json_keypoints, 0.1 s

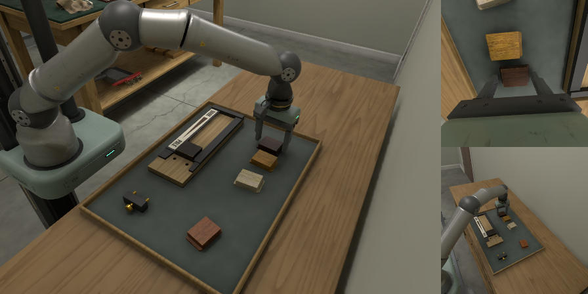R 607 310 33, 0 0 -100, -100 5 0, 73. Camera 815 -337 578, -38 66 -65, 85 52 3
{"arm": {"points": [606.9, 309.9, 153.1, 653.2, 307.4, 33.2, 560.7, 312.0, 33.1]}}

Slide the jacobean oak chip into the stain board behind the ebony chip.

{"arm": {"points": [606.8, 309.9, 149.8, 653.2, 307.4, 29.8, 560.7, 312.1, 29.8]}}
